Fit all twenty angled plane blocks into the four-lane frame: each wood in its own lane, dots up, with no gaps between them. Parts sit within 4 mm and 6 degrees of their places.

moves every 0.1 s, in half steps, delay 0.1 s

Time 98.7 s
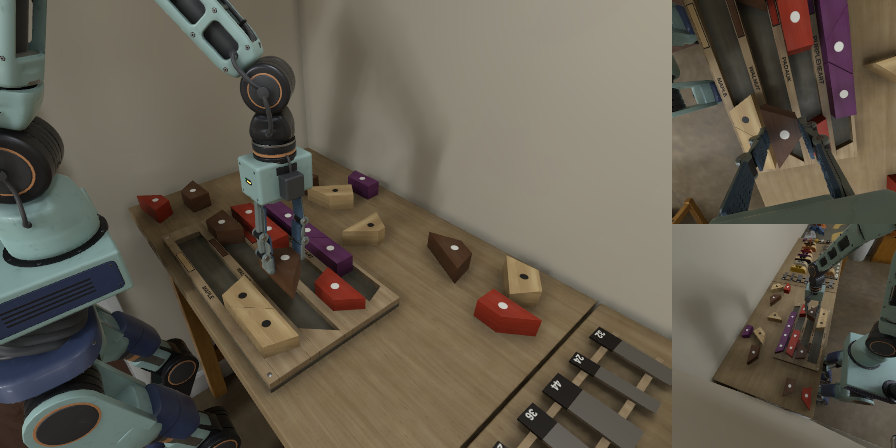C535 R473605377497600495577505564049e413472384

R417500598498500504500
R424504590500500504500
R430510582500502504500
R445524564500502504500
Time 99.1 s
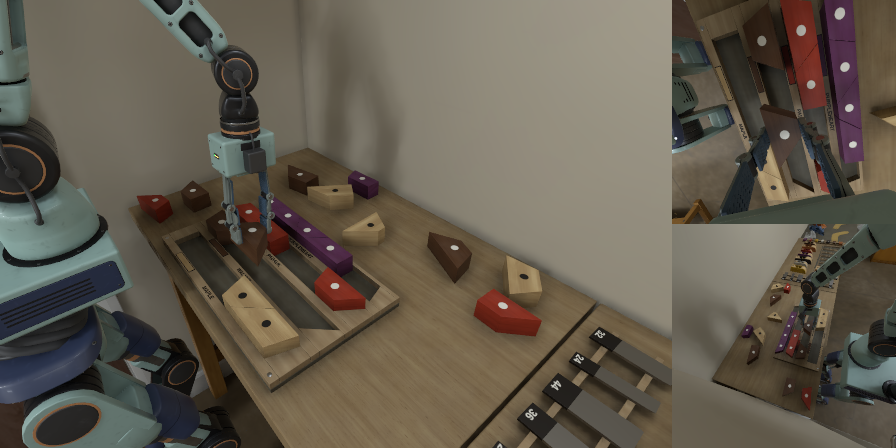C535 R453605400494600493577509563049e403469387

R462538546
R481538526
R489530513
R496516505
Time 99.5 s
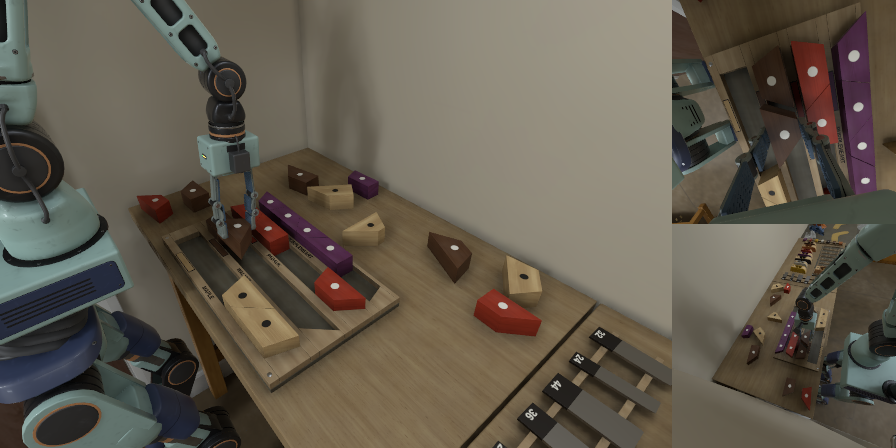C535 R444612410492599492577511562049e405470392

hold
hold
hold
R500504500
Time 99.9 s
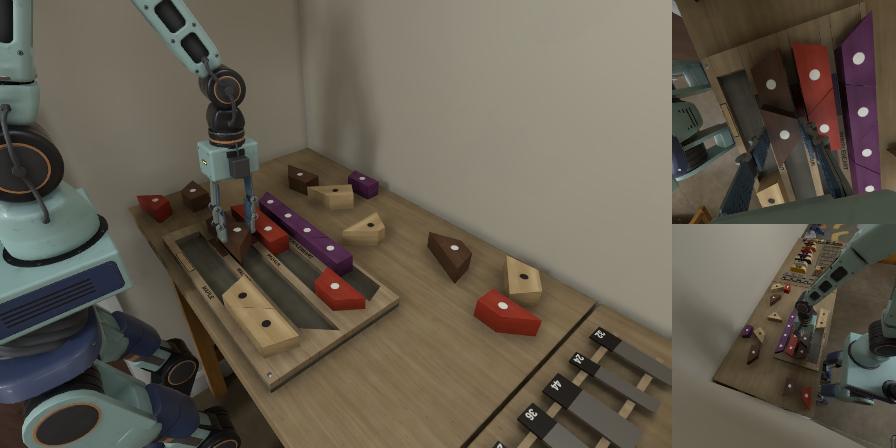C535 R444614411492599493577510563049e406471393

R500510500
R504512502
R505510504
R499510502503500495500
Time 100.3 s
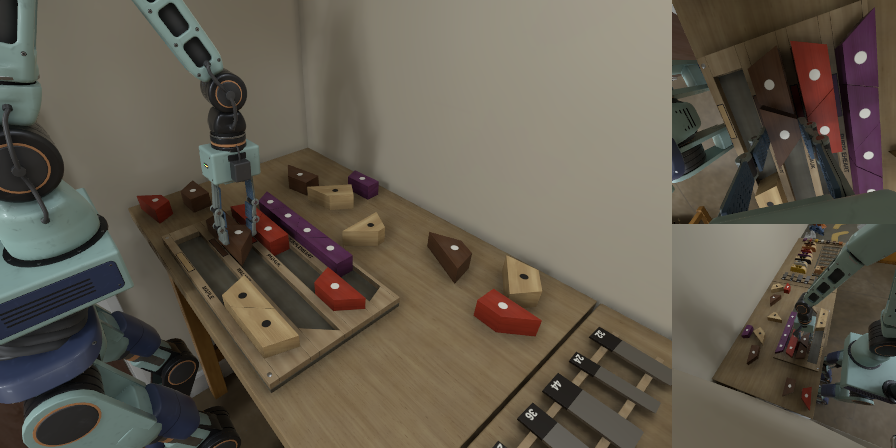C535 R444616411492599493577511563049e408472395

R494512499508500488500
R494512499511500487500
R494510499506500492500
hold
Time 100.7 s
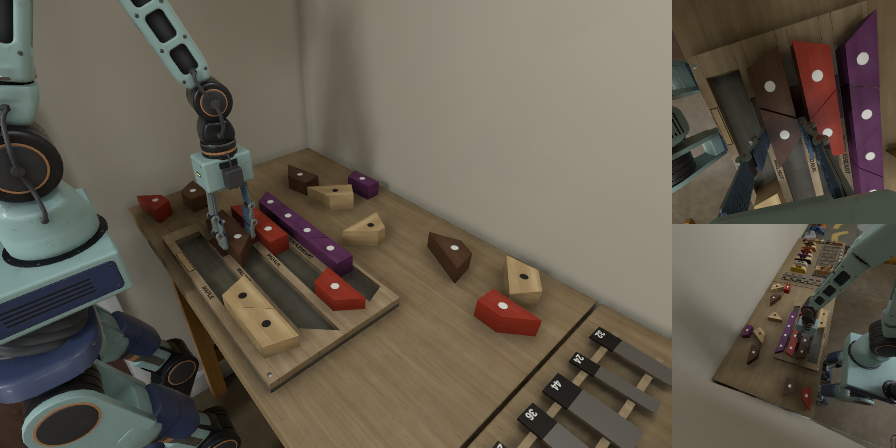C535 R443619411500600498578501563049e407471394

hold
R500502500
hold
R500502500500500500510
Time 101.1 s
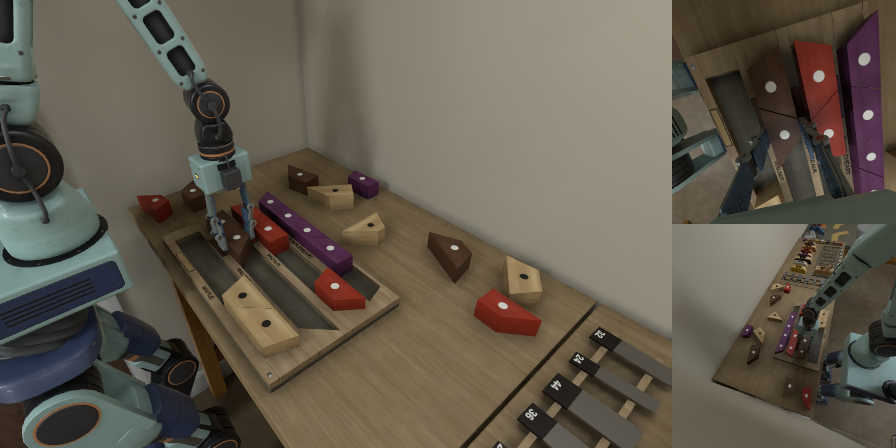C535 R443619411500600498578501563049e407471393

R500502500500500500505
hold
hold
R500498500
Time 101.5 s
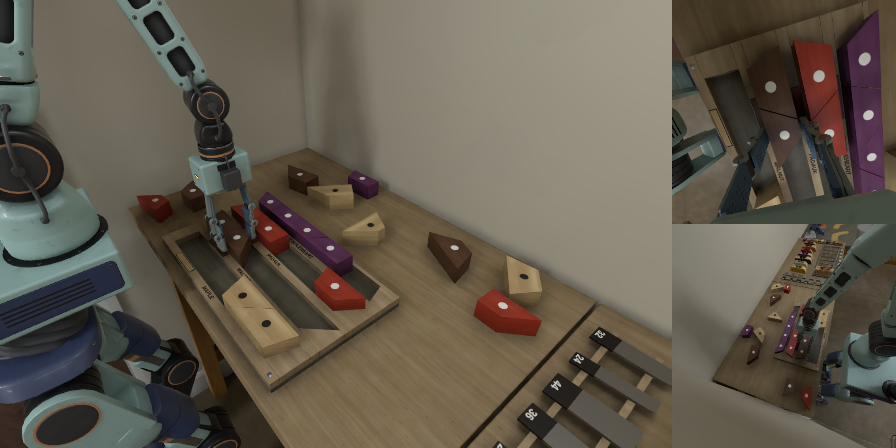C535 R443620411500600498578501563054e407471393

R500486500
R501474503
R503466508
R508466520500498500512
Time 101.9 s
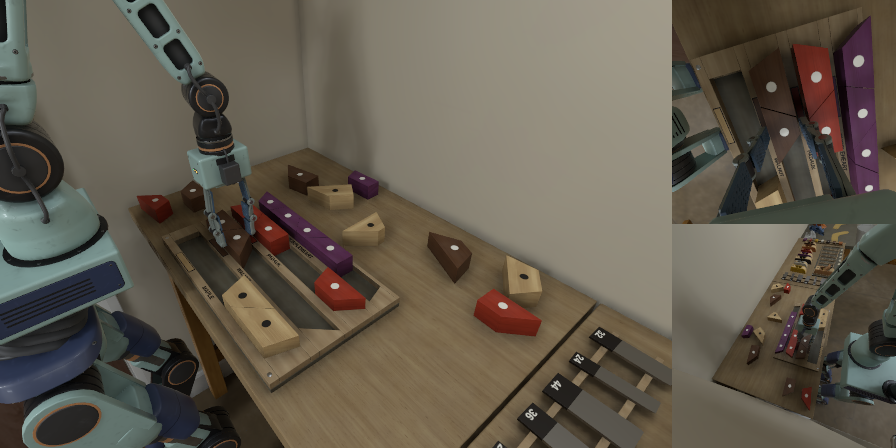C535 R443617411500600498578501563054e404470392

R518476546500496500500
R528492576500494500500
R537500602500490500500
R543502618502490501500e537528567
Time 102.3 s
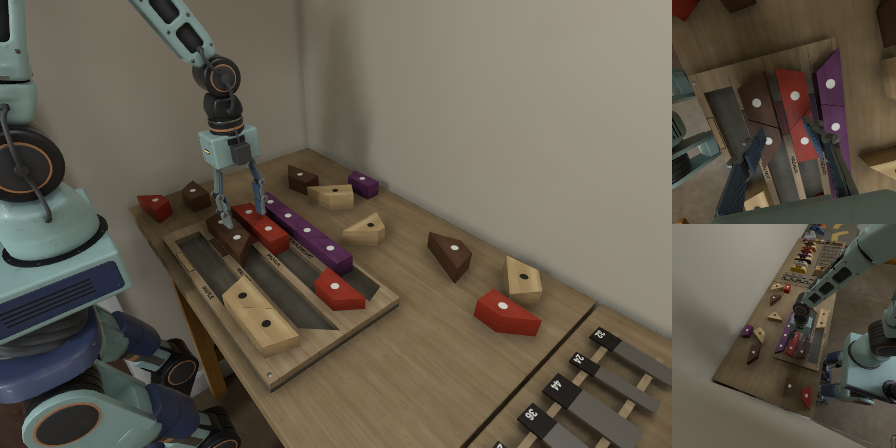C535 R447612423500600498575501566066e403470393

R546500622502490501500
R547500625502490501500
R547500625503490499500
R544500621503490499500
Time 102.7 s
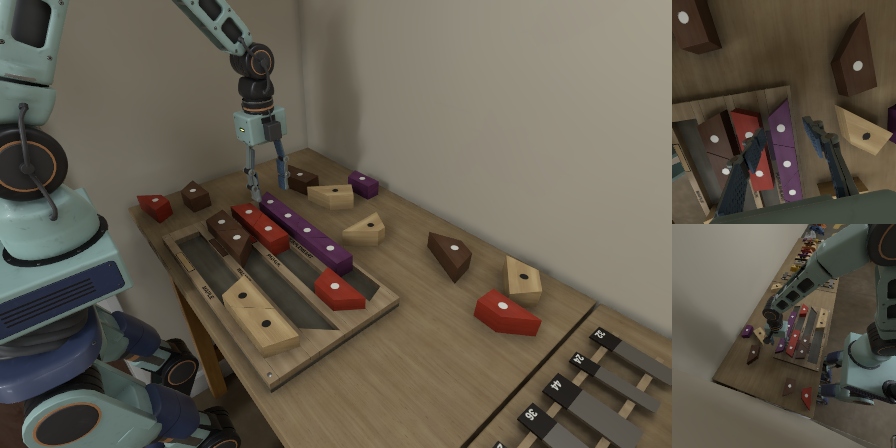C535 R458612450499600498570502571066e412478408

R545500619503490499500
R544502616503490499500
R538510600503492499500
R529516574503494499500
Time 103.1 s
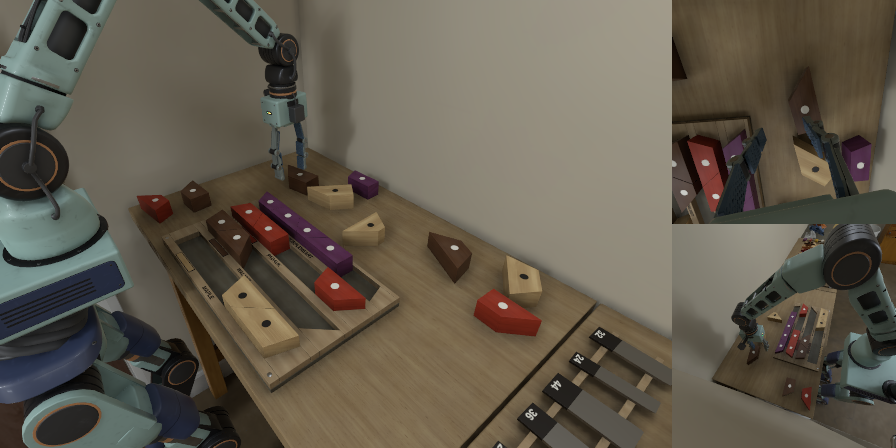C535 R466612473499600499565502576066e420489422

R519518544
R509518518501498498500
R503510504
hold
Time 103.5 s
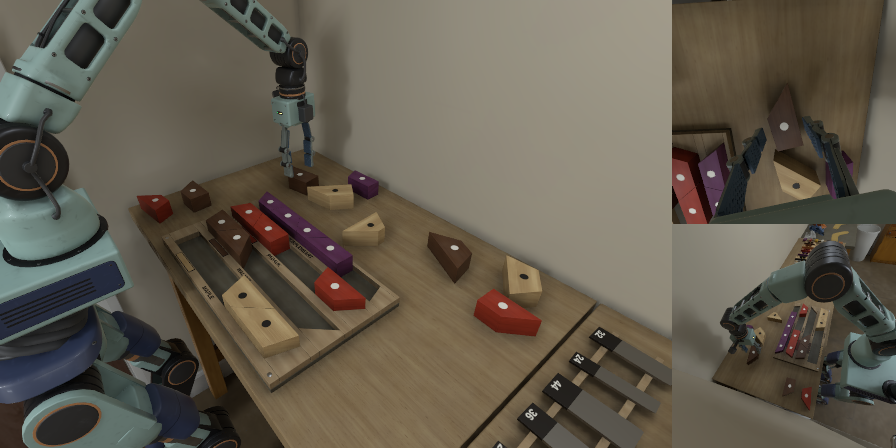C535 R470616484499600499562501578066e424497429

R500500500503500499500
hold
R500500500
R501502498
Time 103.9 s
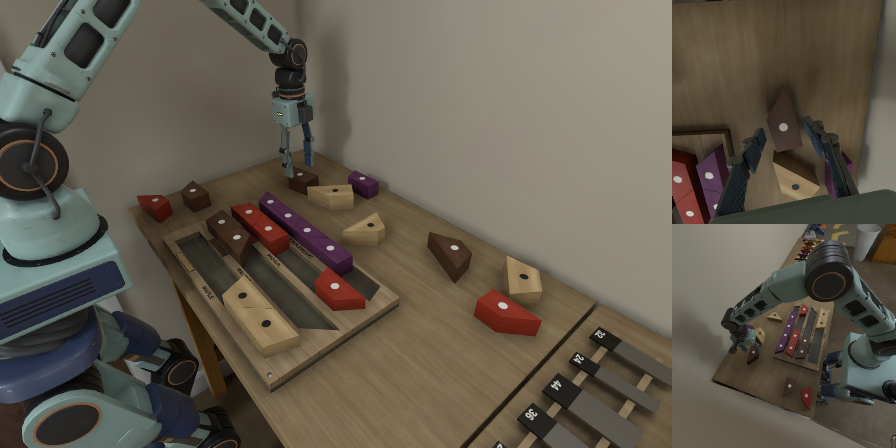C535 R470616484500600500562500578066e424497429

R501512498
R499524497498500499500
R498528499e498514514
R500524500500500500474e498512513
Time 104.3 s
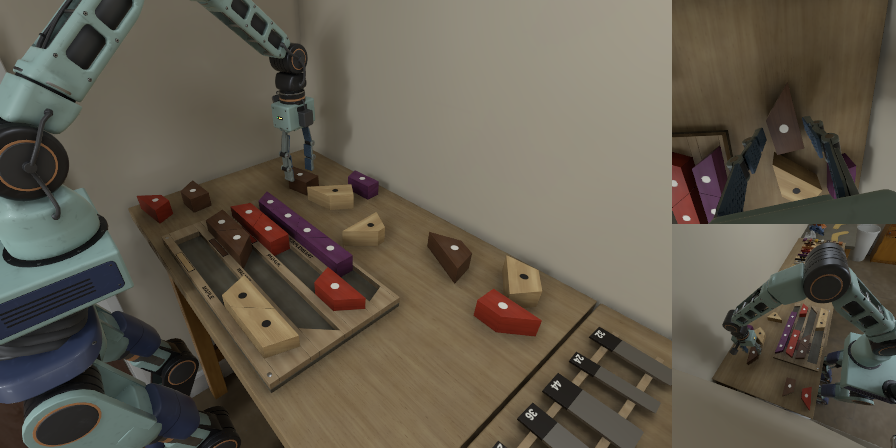C535 R470619484500600499562500578066e424498429

R499514502
hold
hold
hold
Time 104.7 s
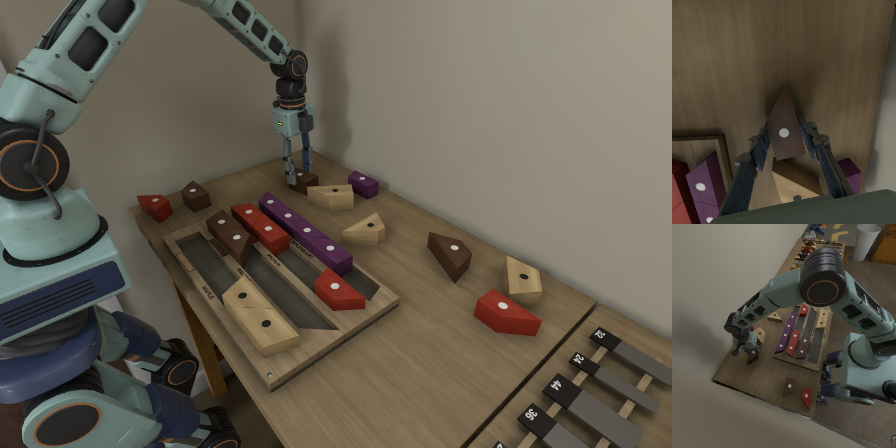C535 R470622484500600499563500578049e424499431

hold
R501496498
R501484498
R500466496
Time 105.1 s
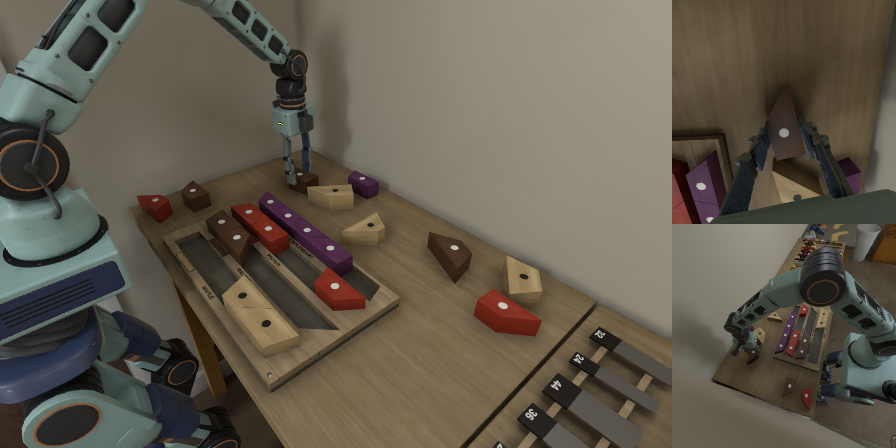C535 R470622484500600499562500578049e424499431

R496446476500502500500
R493434450499504502500
R492436416498506504500
R488452390496506503500
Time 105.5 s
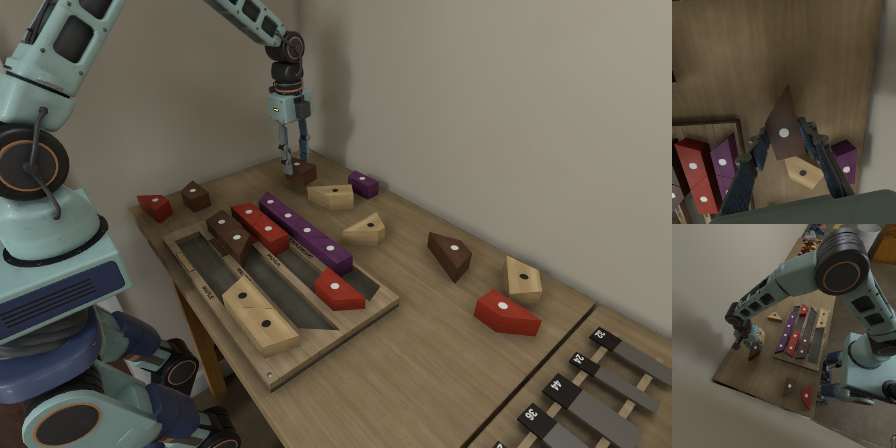C535 R469610476500600499564501577049e421492425

R486476378496508503500
R484492368496510505500
R485500371495508506500
R486500371494508504500
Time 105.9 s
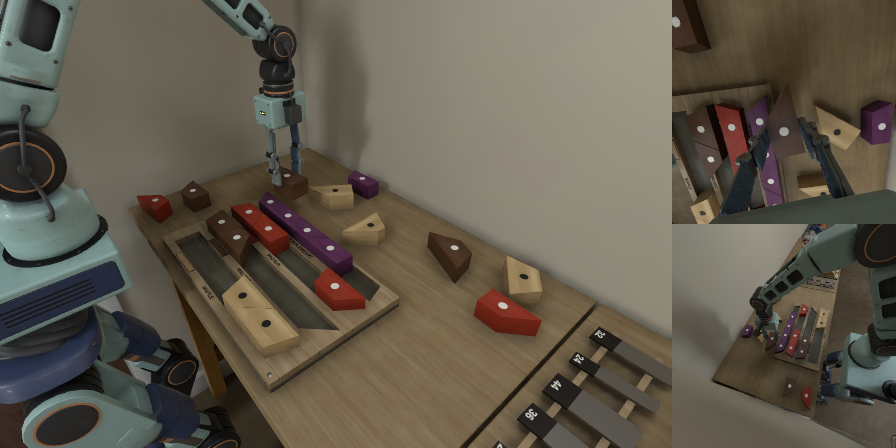C535 R466605453498600498568503573049e416480409

R484500366494510504500
R484500368496510505500
R485500369496508505500
R485500373495508502500
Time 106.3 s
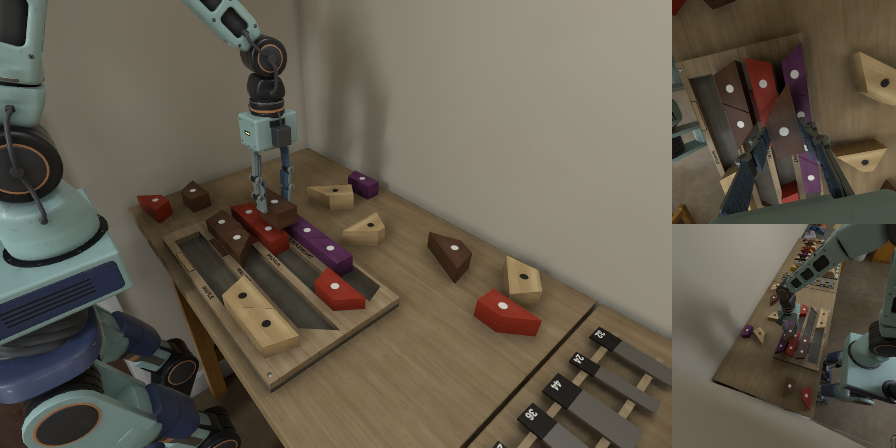C535 R462605421494600496573507568049e412474396

R485502379495508502500
R486510396495508502500
R486524427
R486538460496502503500
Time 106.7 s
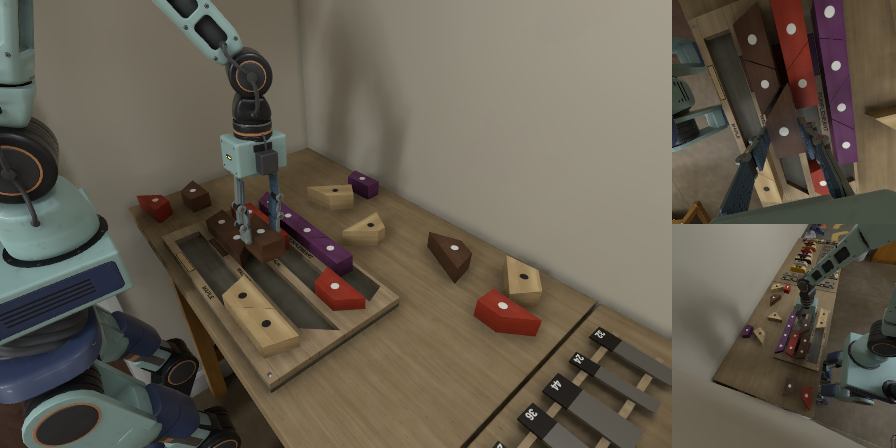C535 R459607396493600494577509563049e408471387

R490538489
R496530505
R497516505
hold
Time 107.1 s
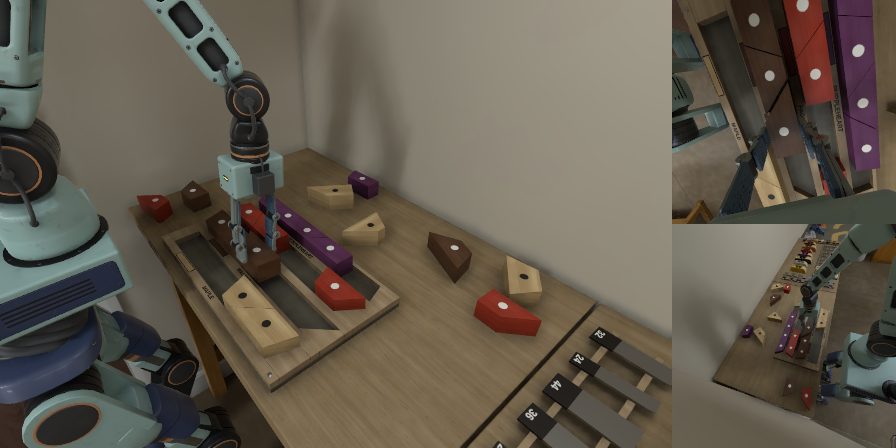C535 R457614394492599492577511563049e413472389

hold
R499496502502502501500
R501494503
R500498504
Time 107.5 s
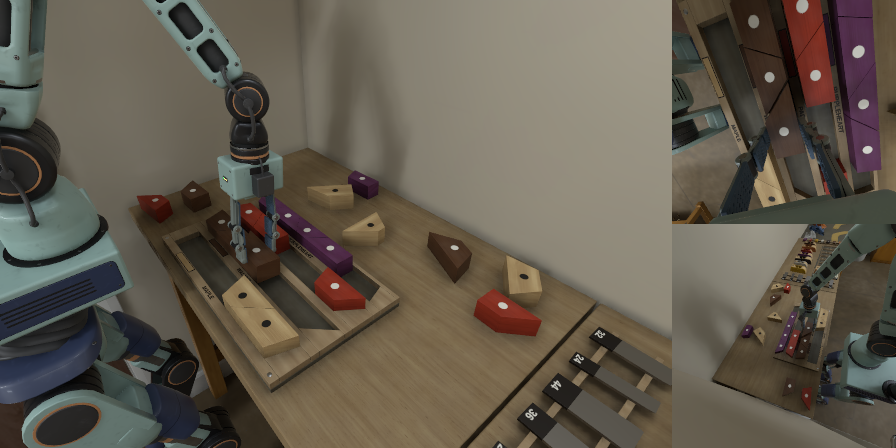C535 R457614394492599493578511562049e413473389

R497506505
R499510506e507504512
R501512507503500499500e507504512
R498512504507500495500
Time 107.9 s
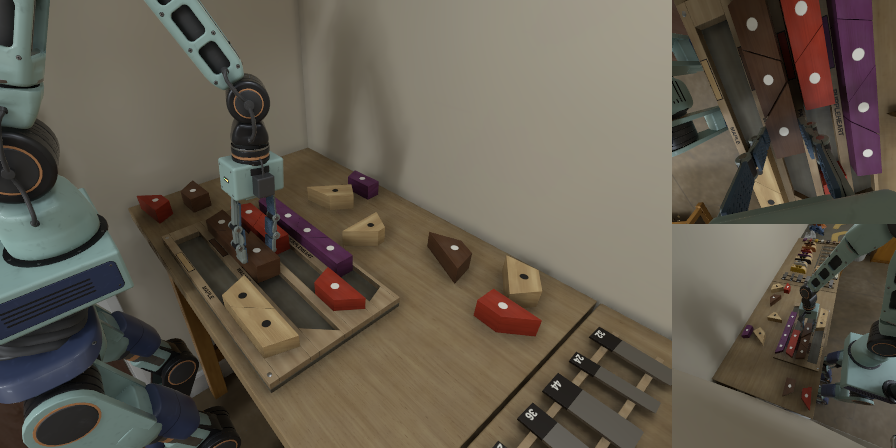C535 R457615395491599493578511562049e414473390

R495510497510500489500
R495510496509500486500
R497510496506500492500
R498508499
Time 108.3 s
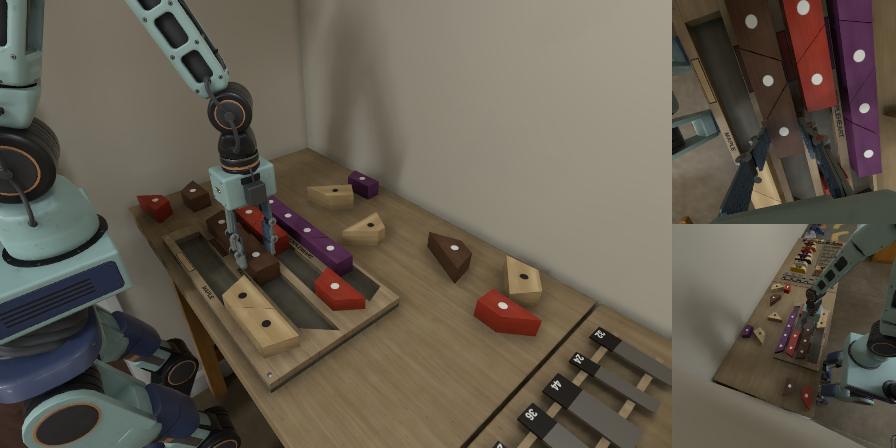C535 R456618395499600499578501563049e413472388

R498502499
hold
hold
R498502499500500500510
R498502499500500500505
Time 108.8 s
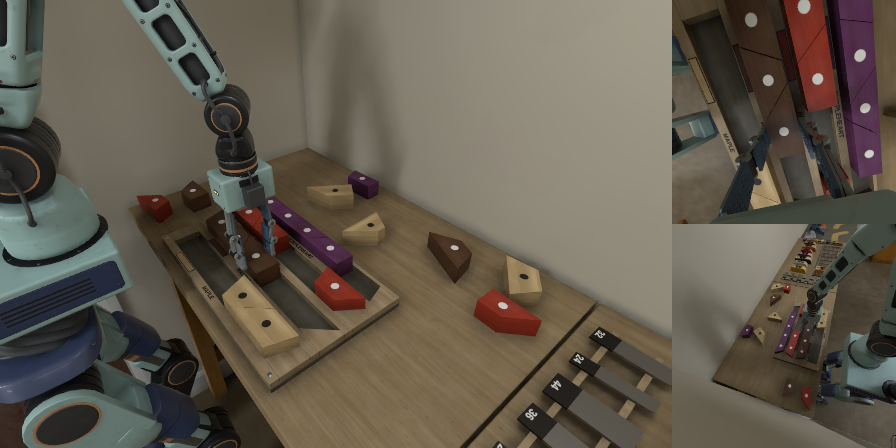C535 R456618395500600500578500563049e413472388

hold
hold
R500494500
R500482500
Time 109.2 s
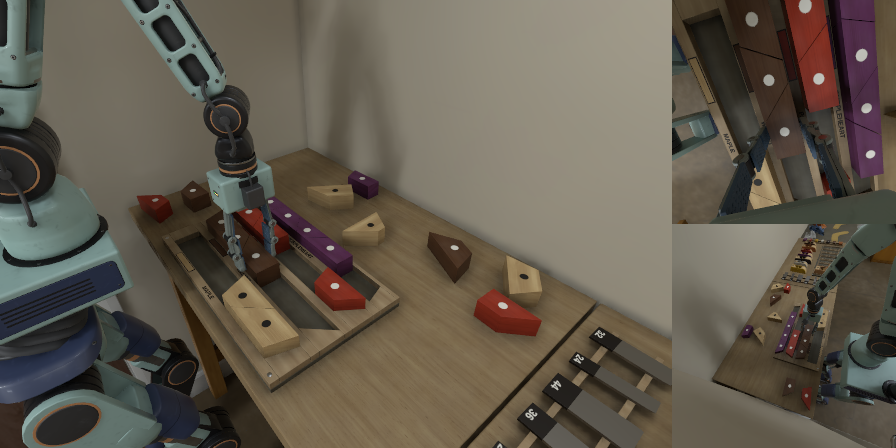C535 R456619395500600500578500563054e413472388

R497470507
R489466519
R474474536500500500512
R457488562500498500500
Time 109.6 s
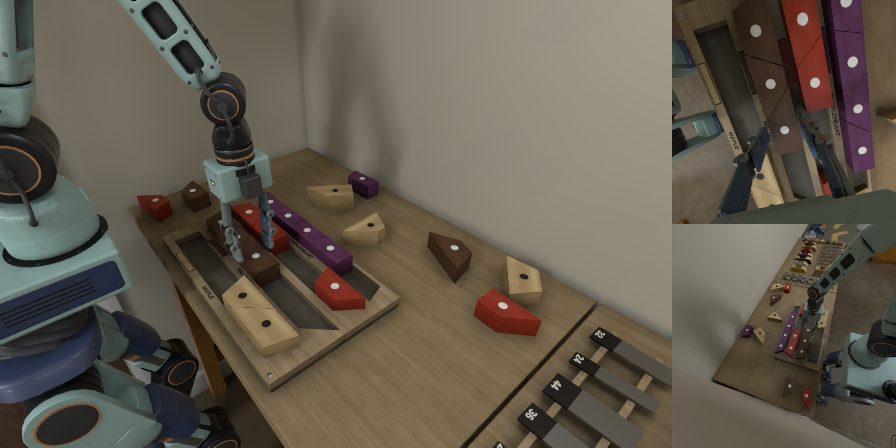C535 R455613396500600500578500563054e407470386

R442498583
R433502592500498500500
R430500595500496500500
R426500598
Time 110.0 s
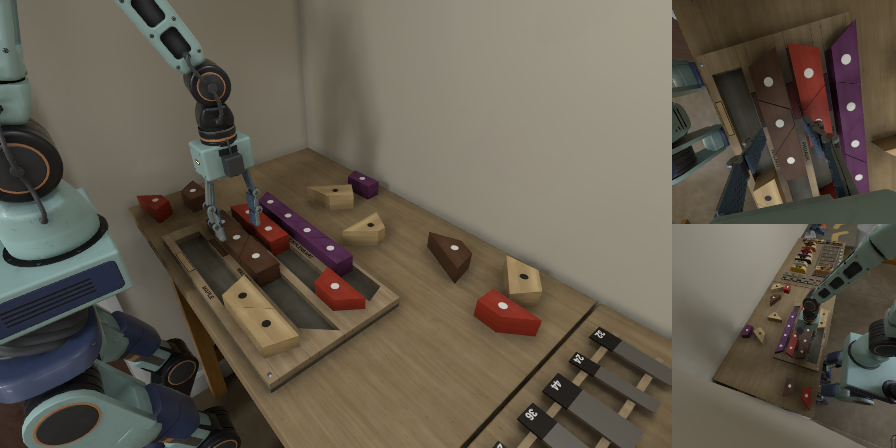C535 R443612413500600499577500564066e400469388

R426500598
R426500598501498503500
R426500598502496501500
R425502595
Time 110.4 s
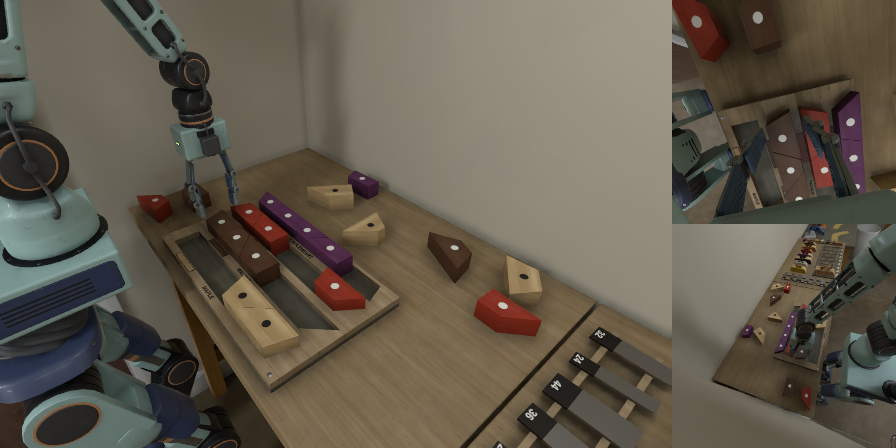C535 R427612433501600498576501565066e397469395

R423500596502498501500
R425500595501498503500
R433504583501498503500
R446514565
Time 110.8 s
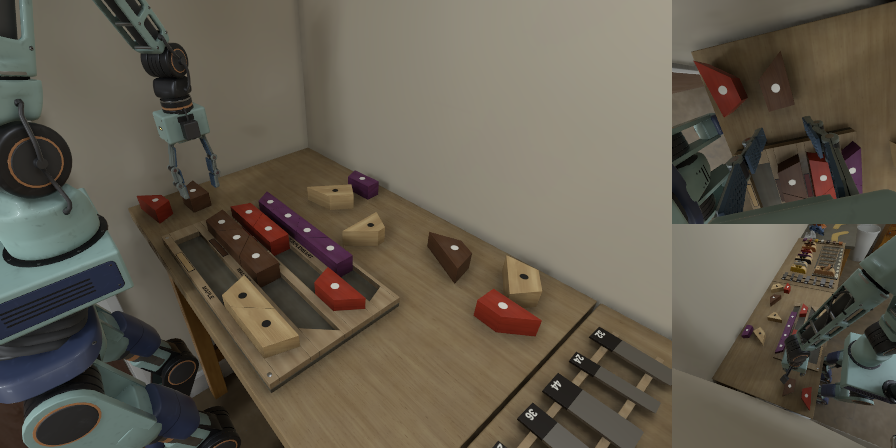C535 R411612454501600498575500567066e394472405

R465518545502498501500
R482520524
R495514506
hold
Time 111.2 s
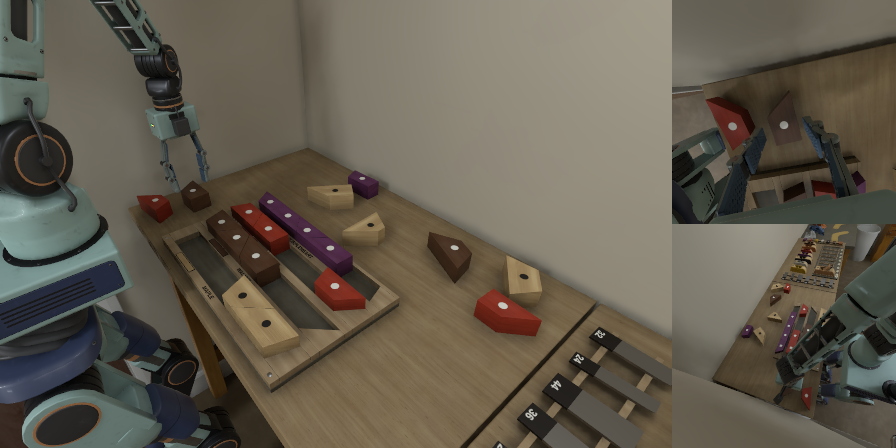C535 R403615464501600498574501568066e393475413

R500502500
hold
hold
R503512499
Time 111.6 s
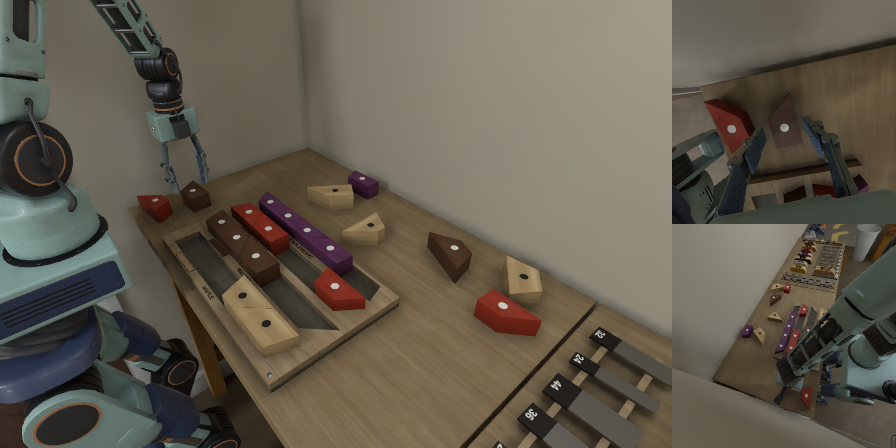C535 R402616464500600499574501567066e393475414

R503524499e500510518
R503528499e500512522
R501524498500498500474e502510519
R500512500e502506510
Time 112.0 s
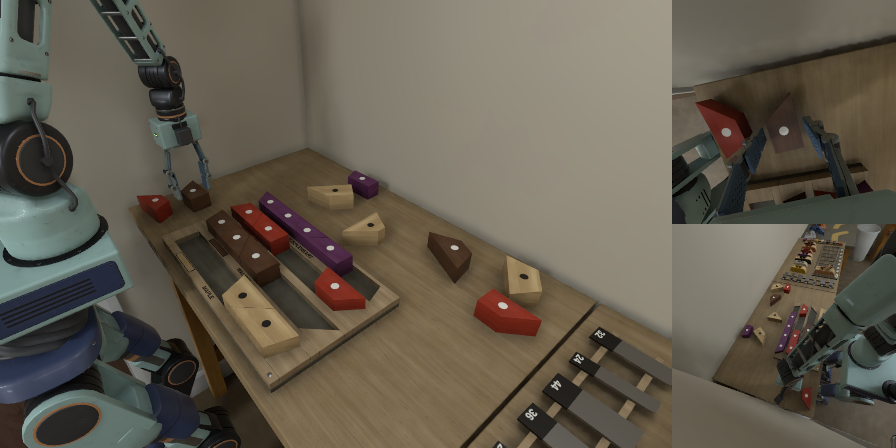C535 R403621464500600498574501568066e393477417

Re500502504
R500500500
hold
hold
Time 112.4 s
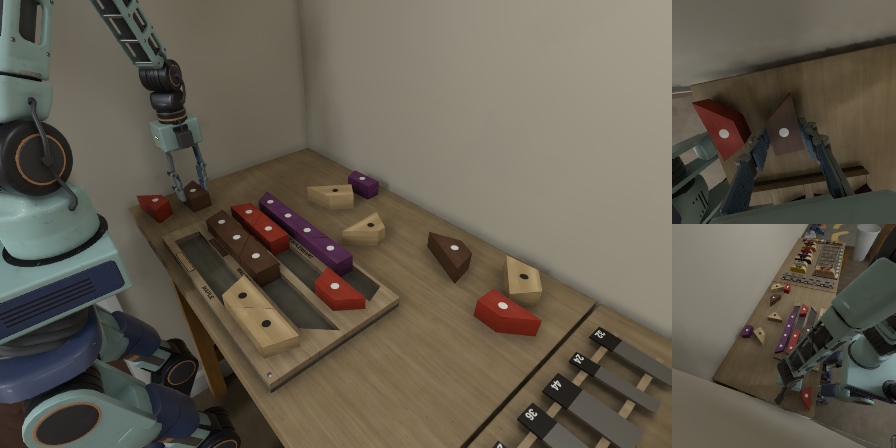C535 R403622464500600499573501568049e394478418

R500498500
R500484500
R502466496500504500500
R511448486499516502500
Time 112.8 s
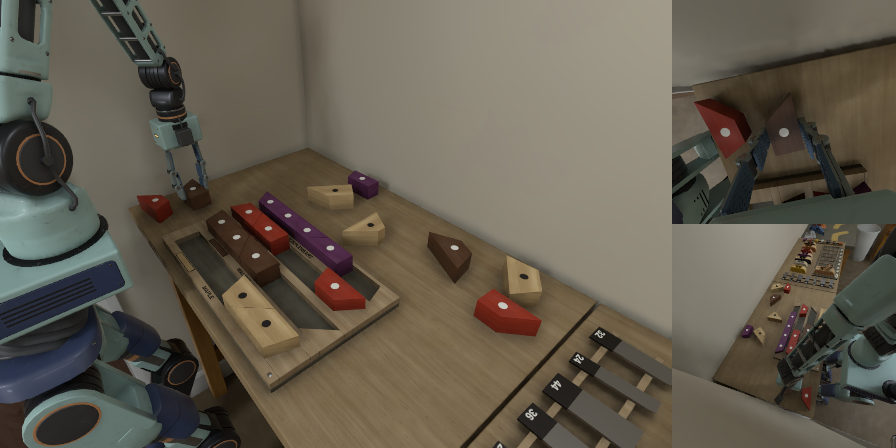C535 R403621464500600499573501568049e393477417

R523436471499530502500
R539440450499550502500
R552452434497566501500
R558474426497576501500
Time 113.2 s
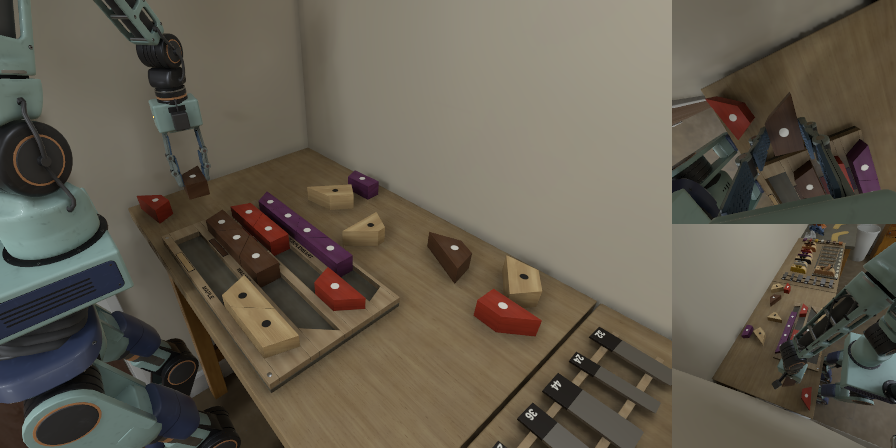C535 R409607456499600499590502544049e392471404

R561492423496580500500
R562500421495582502500
R561500423496580500500
R561500423494578499500
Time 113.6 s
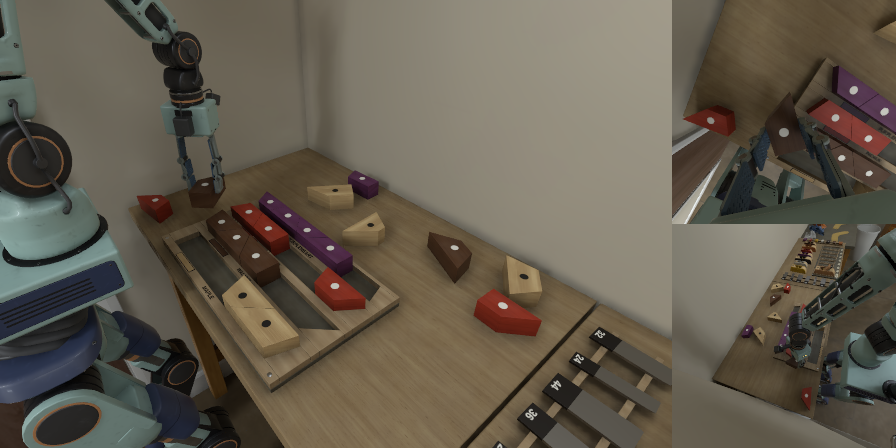C535 R422605440496600498599504485049e392468395

R562500421494580499500
R561502423494580499500
R562500421495582497500
R561500423495578497500
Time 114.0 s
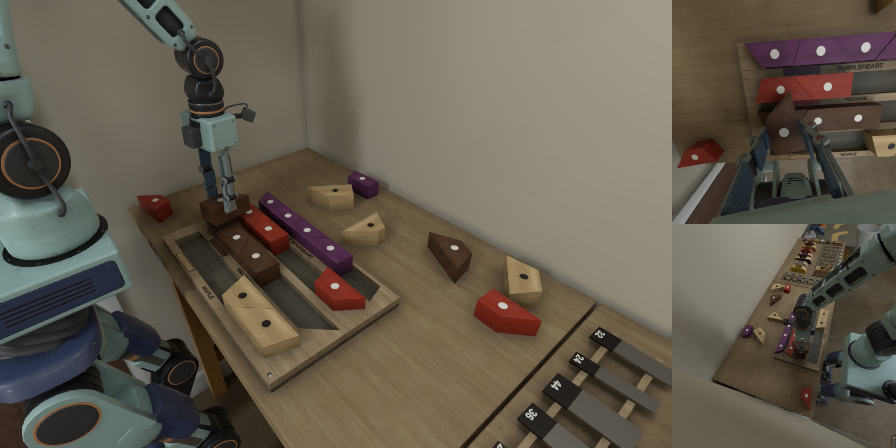C535 R434605425494600497577502436049e395468391

R561500423494578499500
R561500423492578498500
R562500421492582498500
R561500423493580497500
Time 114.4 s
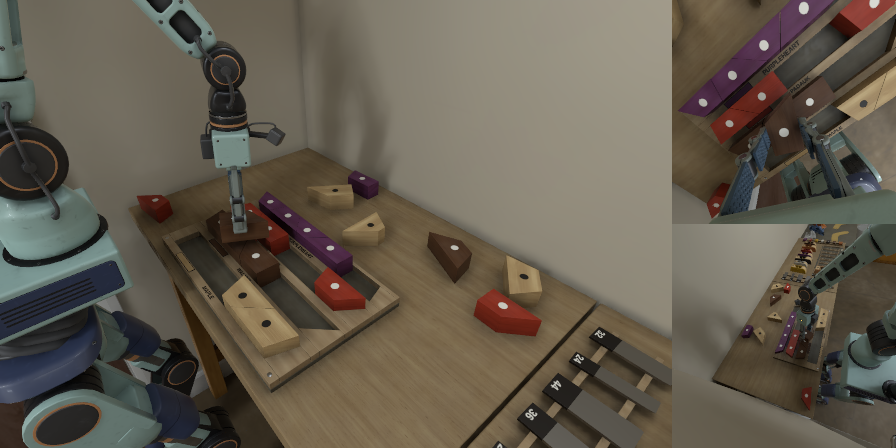C535 R449605406492600496519498402049e399469390

R562500421491580496500e533512520
R562500421490578497500e537516524
R561500425493578497500e542520523
R556504429493574497500e547520523
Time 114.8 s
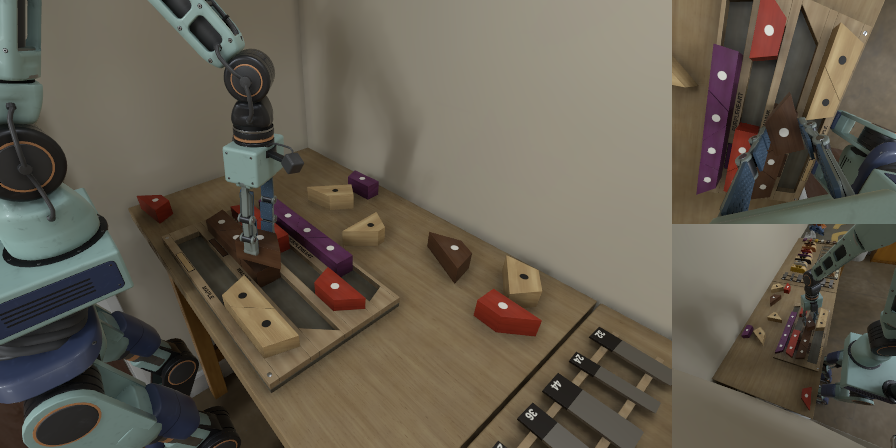C535 R461605391491600496467493406049e407471393

R547510438493566497500
R531524459493546497500
R514538480495528497500
R501538498498512499500
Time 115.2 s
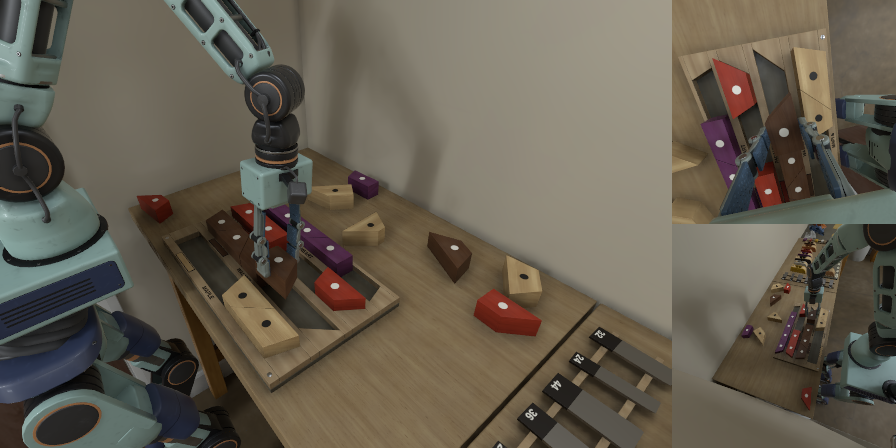C535 R471608378491599495426490433049e417476398

R495530506
R496516505500500500500
hold
hold
